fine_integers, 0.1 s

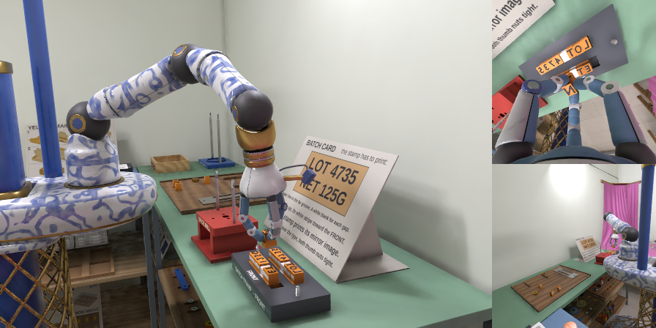R 395 -471 127, 13 5 -99, -86 -50 -14, 14, tips 0 -18 147, 7 4 141, -16 9 147. Base. Camera 102 -1217 422, 31 93 -18, 95 -32 -3
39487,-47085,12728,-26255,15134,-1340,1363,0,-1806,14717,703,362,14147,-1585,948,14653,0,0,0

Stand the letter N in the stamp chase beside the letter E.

38841,-50504,10604,-25387,16308,-1571,46,0,-871,14341,587,259,14053,-731,-77,14118,2,-12,-1
